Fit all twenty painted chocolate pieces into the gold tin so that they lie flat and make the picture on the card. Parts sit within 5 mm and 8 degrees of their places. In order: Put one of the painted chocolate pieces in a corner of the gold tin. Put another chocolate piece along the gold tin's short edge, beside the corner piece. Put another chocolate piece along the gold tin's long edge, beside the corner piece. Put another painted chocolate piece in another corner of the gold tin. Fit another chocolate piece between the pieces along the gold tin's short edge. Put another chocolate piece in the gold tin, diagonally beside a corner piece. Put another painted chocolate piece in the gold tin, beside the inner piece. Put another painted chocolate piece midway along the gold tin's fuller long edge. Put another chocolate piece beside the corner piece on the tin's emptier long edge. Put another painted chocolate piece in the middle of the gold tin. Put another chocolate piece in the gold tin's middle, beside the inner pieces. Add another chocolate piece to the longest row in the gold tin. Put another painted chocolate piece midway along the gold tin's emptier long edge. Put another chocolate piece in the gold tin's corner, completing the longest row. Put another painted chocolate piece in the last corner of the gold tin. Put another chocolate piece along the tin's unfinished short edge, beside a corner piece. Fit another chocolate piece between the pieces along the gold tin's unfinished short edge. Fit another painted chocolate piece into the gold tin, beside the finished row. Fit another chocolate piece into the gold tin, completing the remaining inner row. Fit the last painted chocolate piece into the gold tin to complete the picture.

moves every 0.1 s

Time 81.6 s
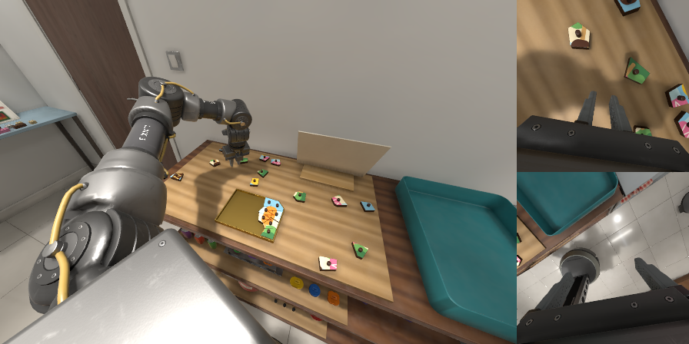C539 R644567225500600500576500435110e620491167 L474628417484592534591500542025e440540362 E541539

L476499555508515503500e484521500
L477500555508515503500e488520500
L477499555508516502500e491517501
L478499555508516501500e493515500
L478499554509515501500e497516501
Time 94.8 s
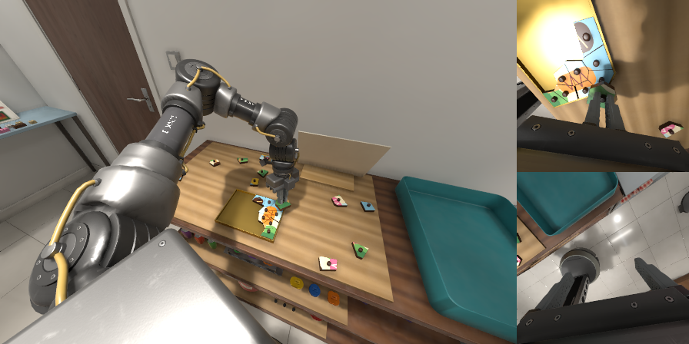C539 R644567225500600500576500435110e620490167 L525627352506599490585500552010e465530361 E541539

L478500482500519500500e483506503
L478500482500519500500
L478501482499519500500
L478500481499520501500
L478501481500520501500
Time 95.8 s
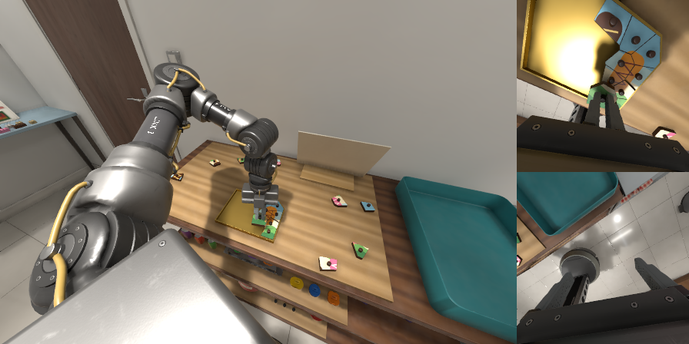C539 R644567225500600500576500435110e620491167 L504628335499599488599499487010e453532362 E541539

L491502492499514501500
L495503496499508501500e502498500
L498503498
L500502500500501500500
L500501500
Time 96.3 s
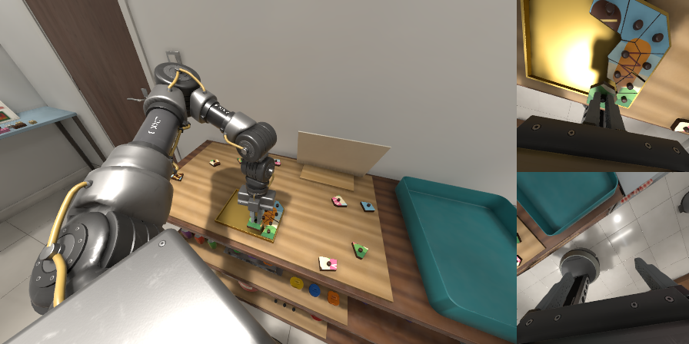C539 R644567225500600500576500435110e620491167 L501630333497599488597500474010e454532362 E541539

hold
hold
hold
L500505500
L500510500
L500512500
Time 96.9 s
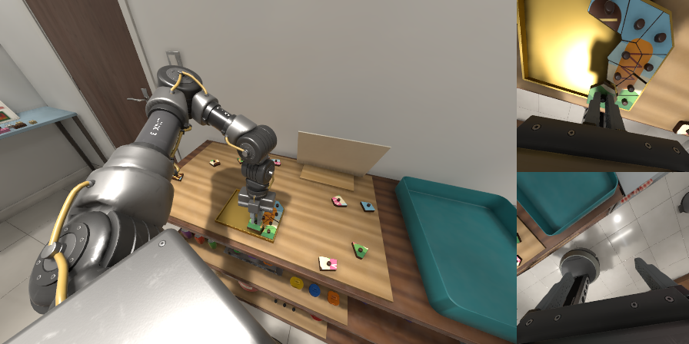C539 R644567225500600500576500435110e620491167 L502632333497599488597500474010e454534362 E541539

L500511500500499500500
L501509498
L503508496
hold
L501502499
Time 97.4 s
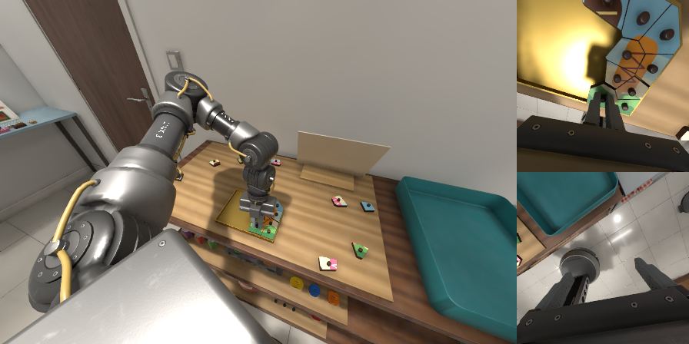C539 R644567225500600500576500435110e620491167 L502636332497599488597500475010e457537363 E541539

hold
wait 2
L500500500
hold
L500500500500500500514
hold
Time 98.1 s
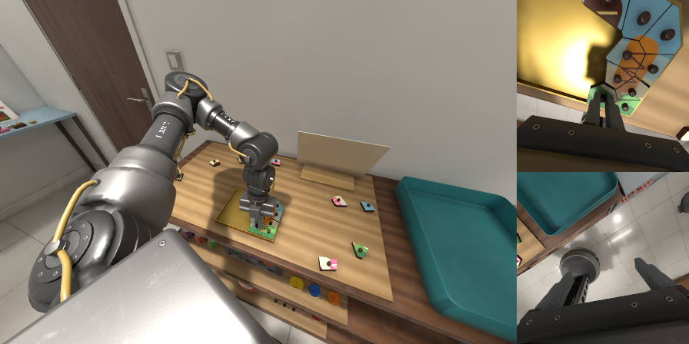C539 R644567225500600500576500435110e620491167 L502636332497599488597500475010e456537363 E541539

hold
hold
hold
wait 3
L500491500
L498483502501501500500
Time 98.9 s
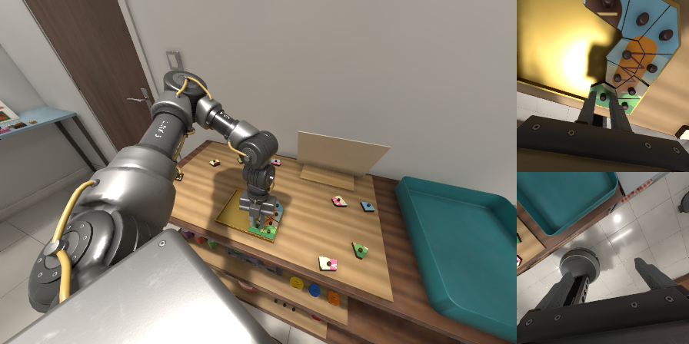C539 R644567225500600500576500435110e620491166 L502634332497599488597500475024e456536363 E541539

L491481513502504499500
L481485525504507499500
L472491538506510498500e459494494
L466495546507512497500
L464498549507513497500
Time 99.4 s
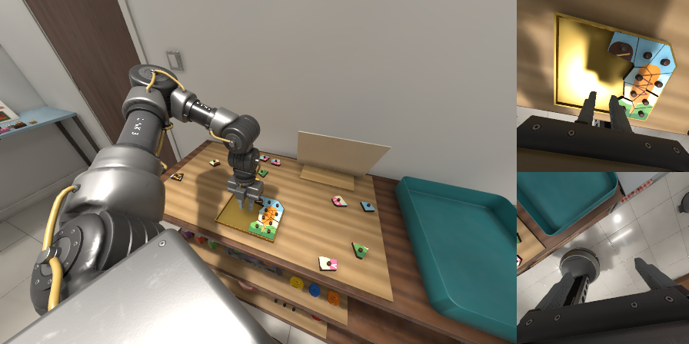C539 R644567225500600500576500435110e620491167 L491629348499600497592499460024e440533360 E541539

L463500549508513497500
L464501549508513497500
L464500549508513496500
L464500550508513496500
L464500549507513496500
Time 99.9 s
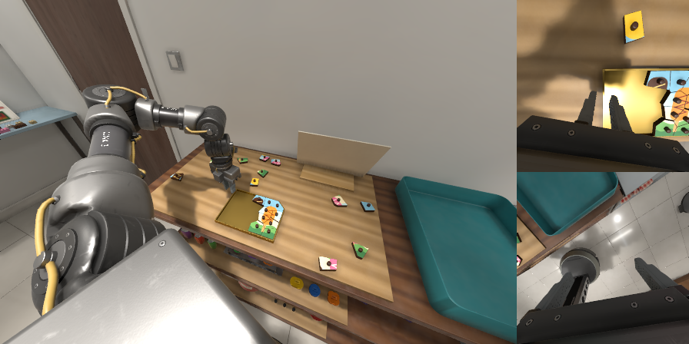C539 R644567225500600500576500435110e620491167 L473629373507599508581499441024e414541354 E541539

L463500548507513496500
L462499546506513495500
L459499544506513495500
L456500539505513496500
L451500533504513497500
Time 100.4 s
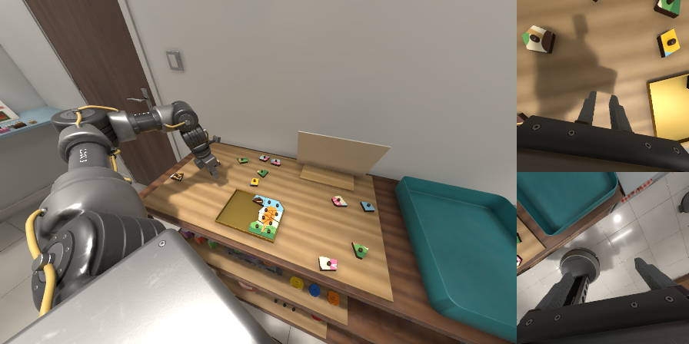C539 R644567225500600500576500435110e620491167 L453629394517598514565499424024e398552345 E541539

L448499526503512498500
L444499520502512499500
L443500515501512500500
L442501512500513500500
L442502509500513500500
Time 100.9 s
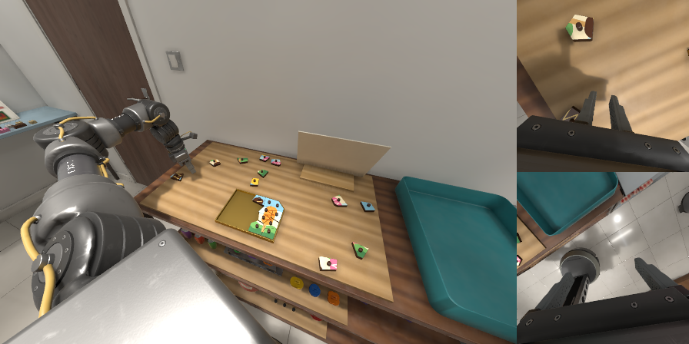C539 R644567225500600500576500435110e620491167 L425629402522597511547499412024e391558338 E541539

L447502506501512501500
L455502504501511501500
L465501502500510501500
L474502502500507501500
L485503501500504501500
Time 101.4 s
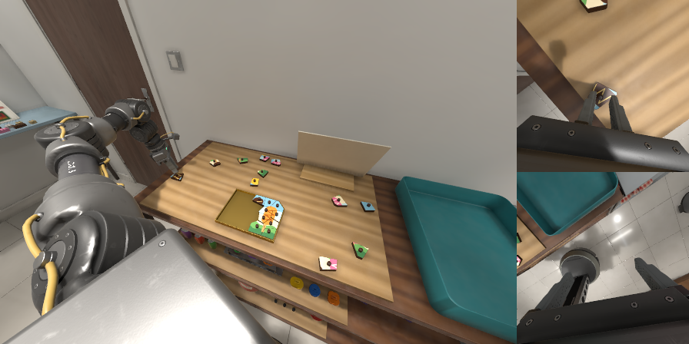C539 R644567225500600500576500435110e620491167 L406630404524597508532500405024e391558338 E541539

L494504501
L499503500
hold
hold
hold
L501508500
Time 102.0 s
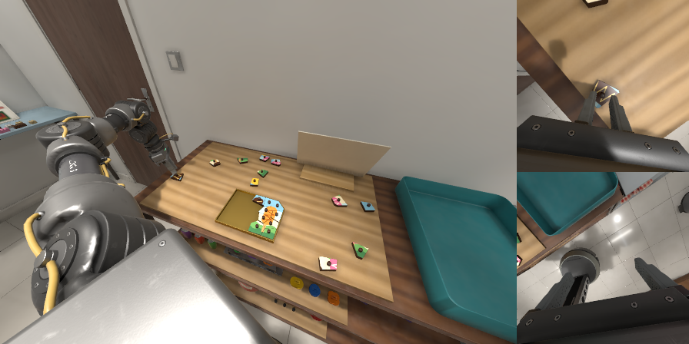C539 R644567225500600500576500435110e620491167 L406631404523597507532500405024e391558339 E541539

L502515500
L501516500
L500511500
L500506500
hold
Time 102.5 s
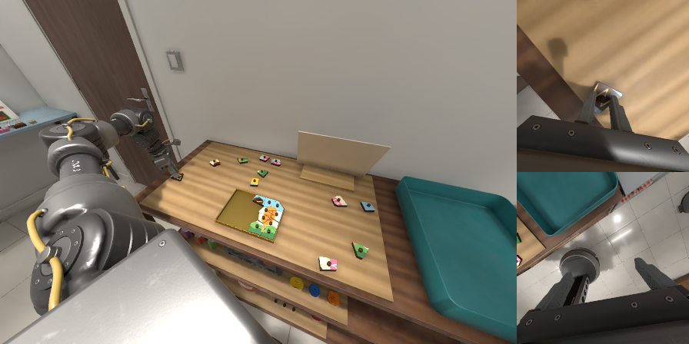C539 R644567225500600500576500435110e620490167 L406637404523597507532500405024e391558339 E541539

hold
L500499499500500500484
hold
L500500500
hold
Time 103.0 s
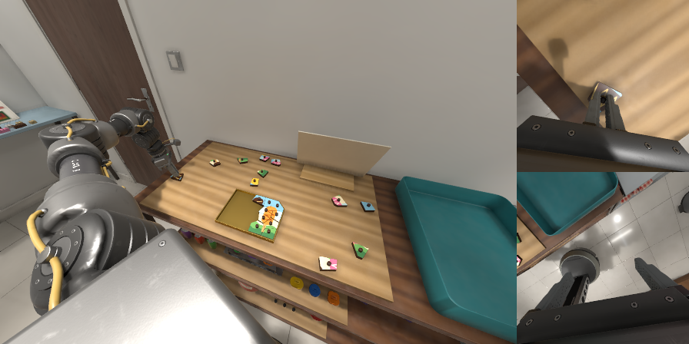C539 R644567225500600500576500435110e620491167 L406637404523597507532500405011e391558339 E541539

hold
L500500500500500500497
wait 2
L500488500
L501478500500499500500
L508477503501495500500
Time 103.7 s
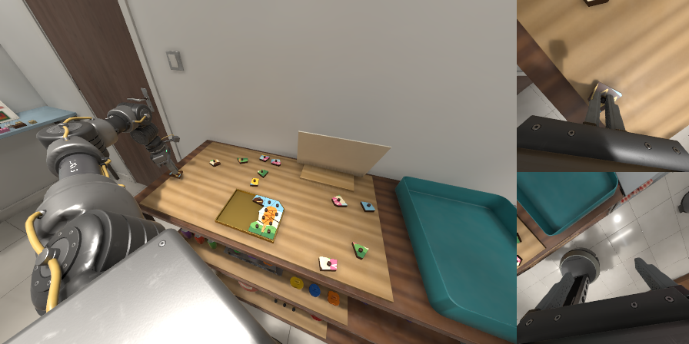C539 R644567225500600500576500435110e620490167 L407632404523597508533500405010e391558339 E541539

L515484505500489500500
L523490508500484500500
L527492509500481500500
L529494508500480500500
L528495507500480500500
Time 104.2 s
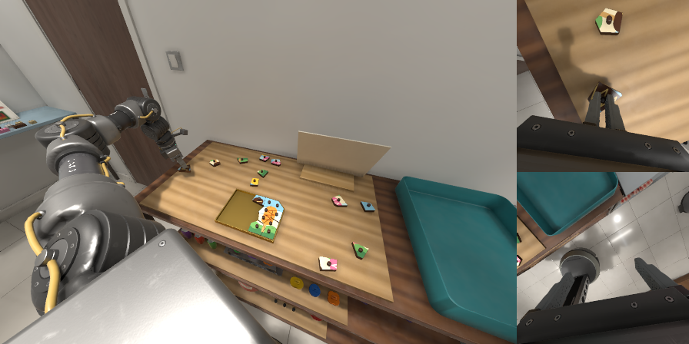C539 R644567225500600500576500435110e620490167 L418627408520597514559500419010e392557339 E541539

L528497506500479500500
L528498504500479499500
L529499503500480499500
L528500501500480500500
L528500499500480500500
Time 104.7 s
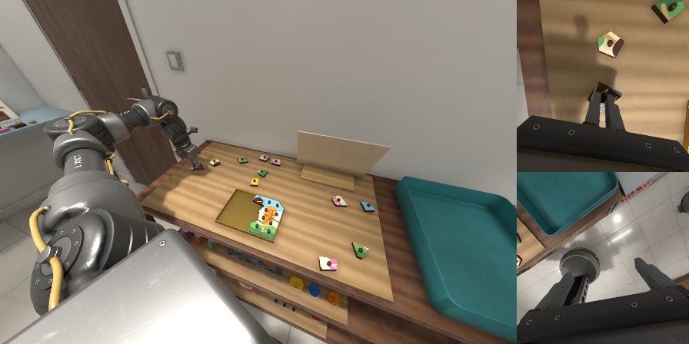C539 R644567225500600500576500435110e620490167 L432627409513597520583500444010e395555342 E541539

L528499497500479500500
L527500494500479500500
L527499492500479500500
L525500490500480499500
L525499489500480499500
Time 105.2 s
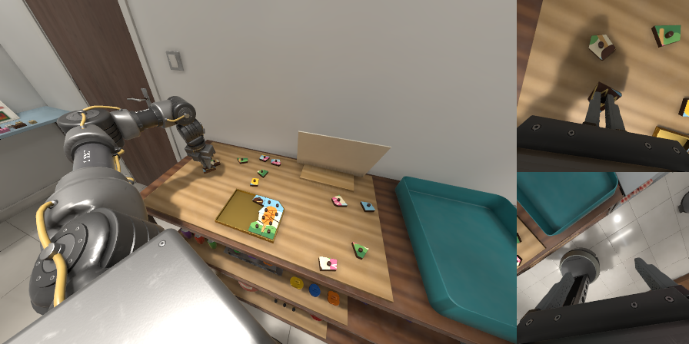C539 R644567225500600500576500435110e620490167 L445627406506597524597500476010e400553346 E541539

L524500488500480500500e515491510
L525500487500479500500e517489511
L524499487500479500500
L523499486499479500500
L523500486499479500500
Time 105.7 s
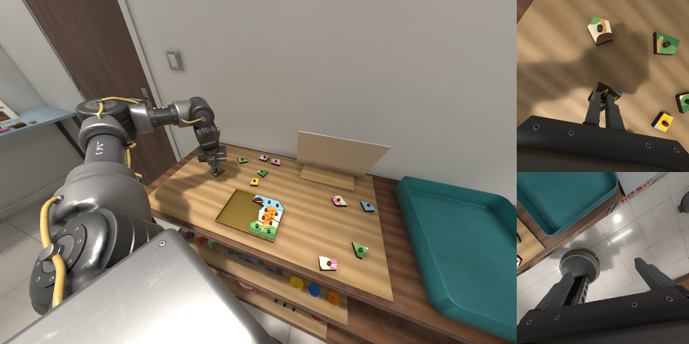C539 R644567225500600500576500435110e620490167 L457626399497597524599500512010e408548351 E541539

L522500485500480500500
L522500484500480500500e524487511
L521500482500479500500e527486511
L521499482500479500500e527485510
L520499481500479500500e528485509
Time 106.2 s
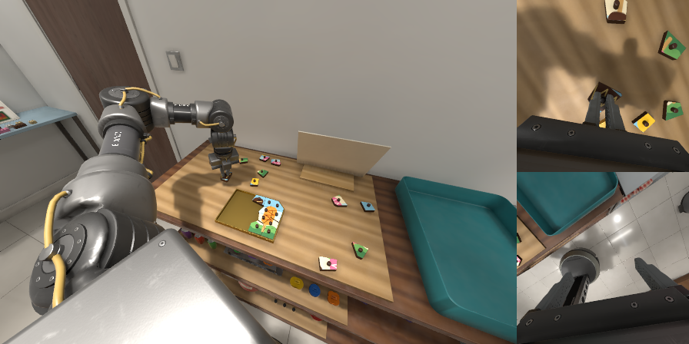C539 R644567225500600500576500435110e620491167 L468627391489597522589500546010e421543357 E541539

L519499481499479500500e527486508
L518500480499479500500e529486507
L518500479500479500500e530486506
L519500480500480500500e529487505
L519499480500480500500e529484503
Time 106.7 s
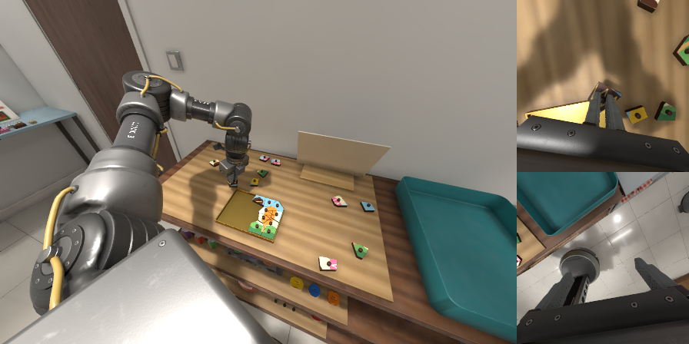C539 R644567225500600500576500435110e620491167 L477627381482597517568500574010e435536360 E541539

L518500479499479500500e529487503
L518499479500479500500e527490502
L519500479500480499500e525495502
L519500479500480500500e525492501
L518500480499479500500e526490500
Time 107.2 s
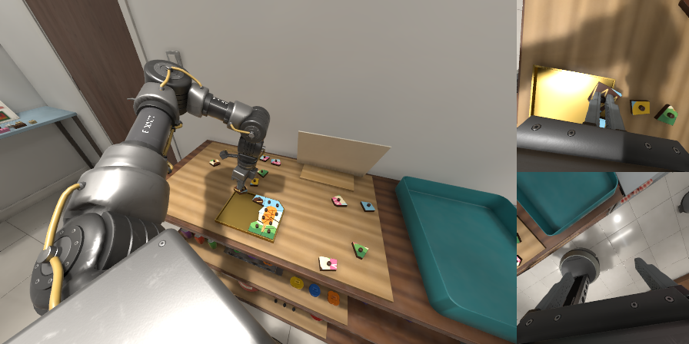C539 R644567225500600500576500435110e620491167 L486626371477597510538500592010e448531361 E541539

L518501480499479500500e525493500
L519501479500479500500
L519502479500480500500
L519502480500480500500
L517502482500482500500
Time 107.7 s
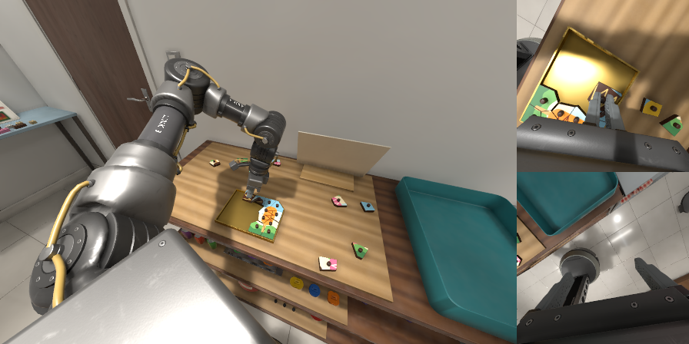C539 R644567225500600500576500435110e620491167 L495628361475597501504500600010e459530361 E541539

L515502484500484500500
L511502487499488499500
L508502491499491499500
L504502495500495500500
L502503498500498500500
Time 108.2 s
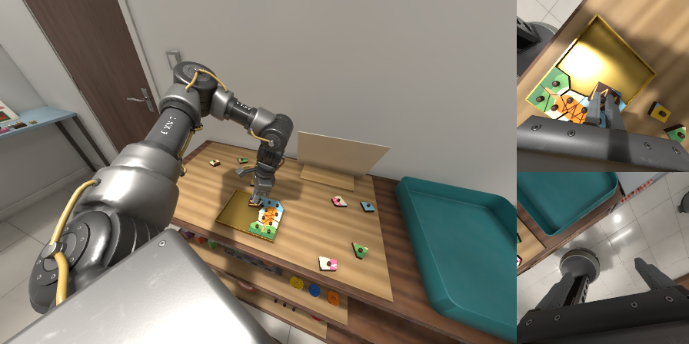C539 R644567225500600500576500435110e620491167 L500629356475597497487500599010e464532362 E541539

hold
hold
L500500500
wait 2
L500505499
L500510499
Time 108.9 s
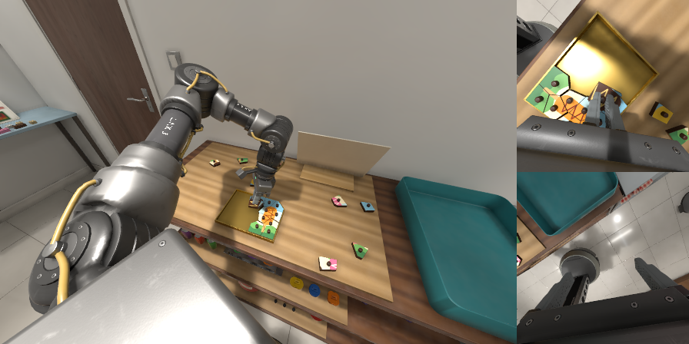C539 R644567225500600500576500435110e620491167 L500630356476597497487500599010e464533362 E541539

L500513500
L500512500
L502509500
L503507500
L503505500
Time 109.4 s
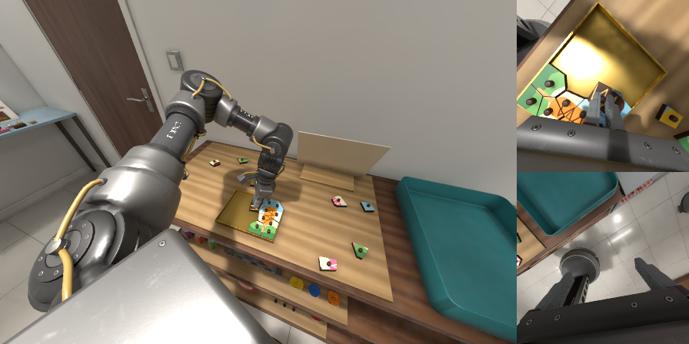C539 R644567225500600500576500435110e620491167 L501636356476597496487500599010e466536363 E541539

L501502500
hold
hold
L500500500500499500514
hold
hold
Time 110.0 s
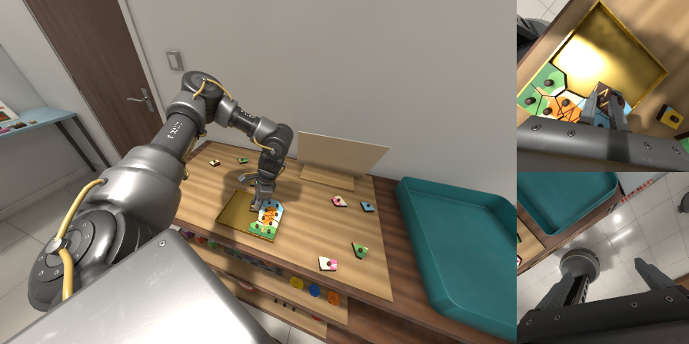C539 R644567225500600500576500435110e620491167 L501636356476597496486500599024e466537363 E541539

hold
hold
hold
L500491500500504500500e501489497
L499484502500508500500e499485496
L496483506501513499500
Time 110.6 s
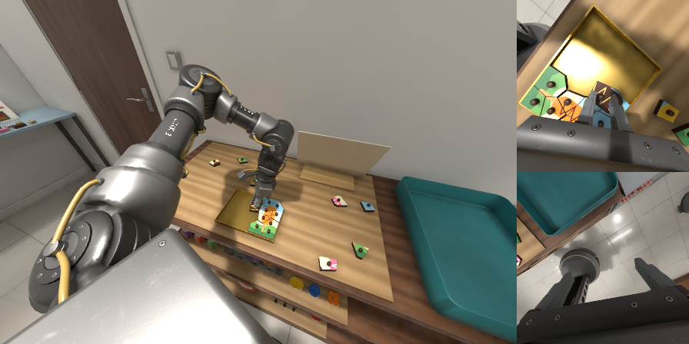C539 R644567225500600500576500435110e620490167 L501632356476597498493500600024e466533362 E541539

L492489511500516499500
L487494517500519499500
L485495522500520499500
L483496523500521499500
L483498523500521499500
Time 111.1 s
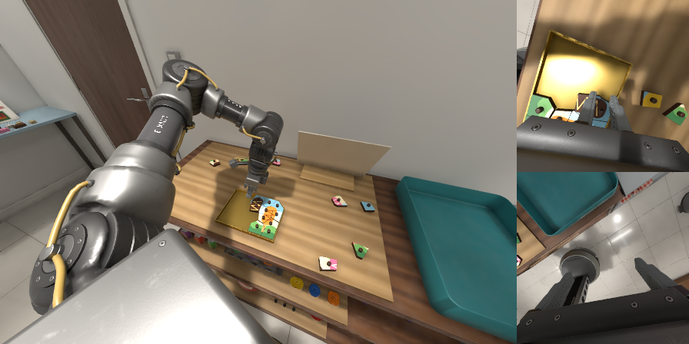C539 R644567225500600500576500435110e620490167 L494629366478597506527500596024e458531362 E541539

L483499523500521499500
L483500524500521499500e480497498
L482500524500521500500e479498498
L483500524500521499500e478500498
L483500523500521499500
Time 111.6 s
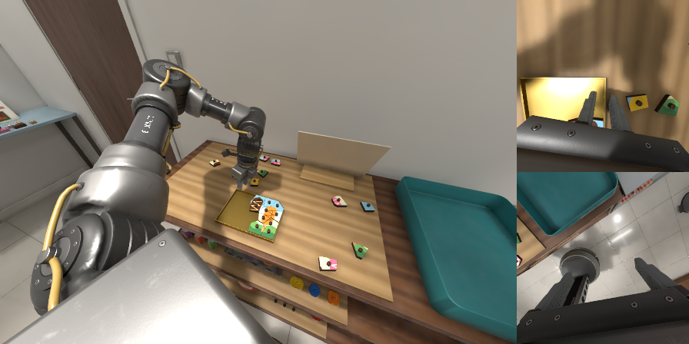C539 R644567225500600500576500435110e620491167 L486629377483598512559500581024e447531361 E541539

L483499524500521499500
L483500524500521499500
L483500523500521500500e474513498
L483500523500521500500
L483500523499521500500
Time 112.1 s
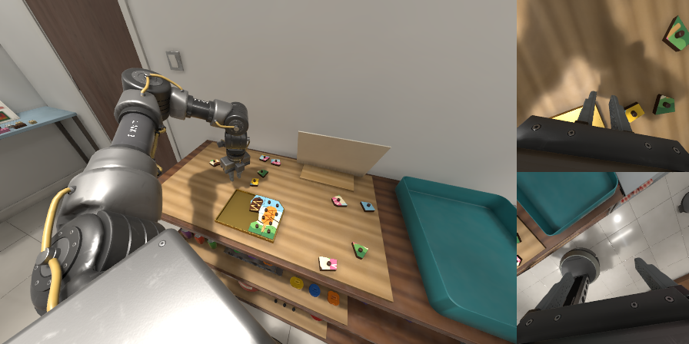C539 R644567225500600500576500435110e620491167 L477629389489598516584500555024e434535360 E541539

L484500523499520499500e478510496
L484500523499521499500e478512496
L483500523500521500500
L483500523500521500500
L483500522500521500500e486511497
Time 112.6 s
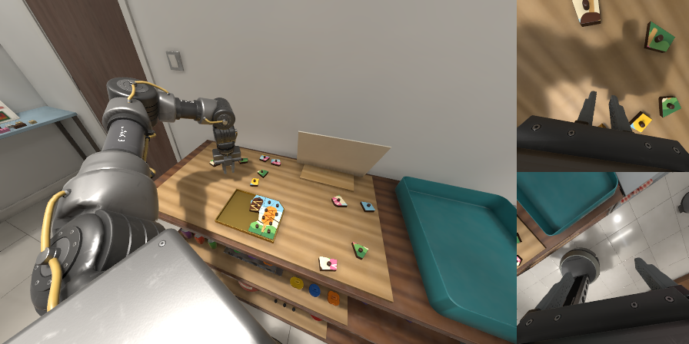C539 R644567225500600500576500435110e620491167 L469629401496598517598500522024e425539358 E541539

L483499522499521500500
L483500522499521500500
L483500523499521500500e494508499
L484500522500521500500e494509499
L483500522499521500500
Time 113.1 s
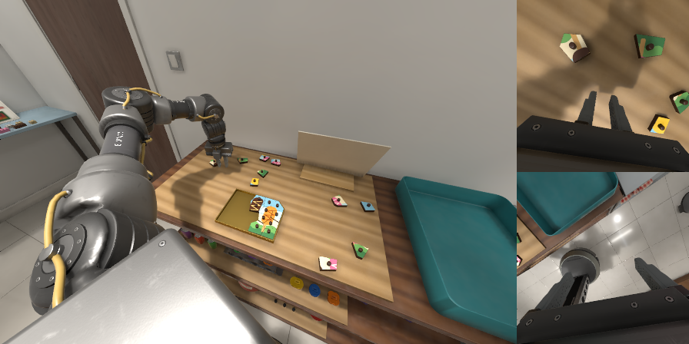C539 R644567225500600500576500435110e620490167 L461629412502599516599500486024e421543357 E541539

L483500522499521500500
L483499522500521500500e505504503
L483500522500521501500e508505504
L483501522500521501500e512508506
L483501523499521501500
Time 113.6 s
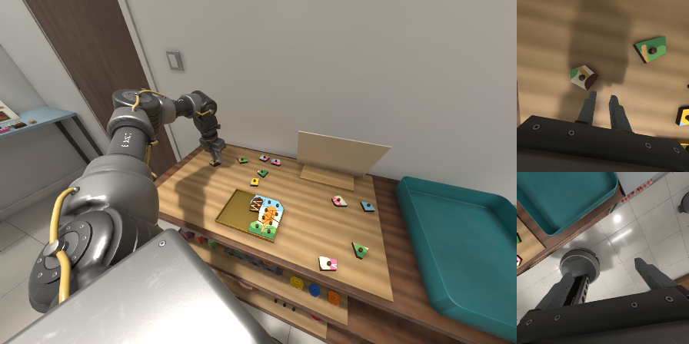C539 R644567225500600500576500435110e620491167 L452629423507599512588500452024e424546359 E541539

L483502522499521500500
L486503520500521500500e525510509
L488503516500521501500e528511509
L490502512500518501500
L492501509500516501500
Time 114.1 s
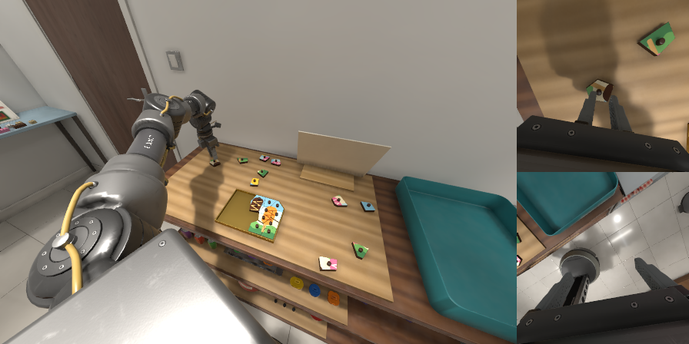C539 R644567225500600500576500435110e620490166 L446630431510599508567500425024e437550363 E541539

L496502505
L499504502500504501500
hold
hold
hold
L500508500
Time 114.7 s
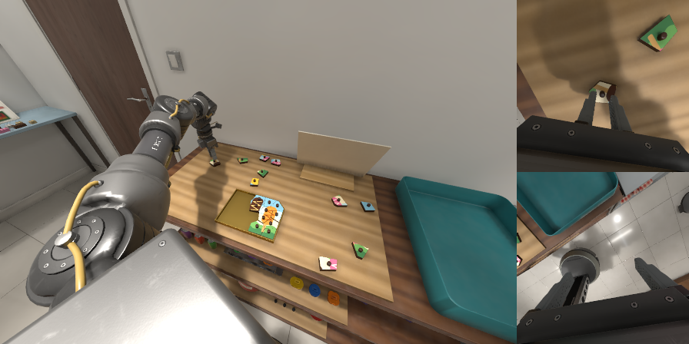C539 R644567225500600500576500435110e620490167 L445631432509599508562500421024e441551364 E541539

L500515501e505513502
L500517501e506515502
L501512501e505511502
L500506500
hold
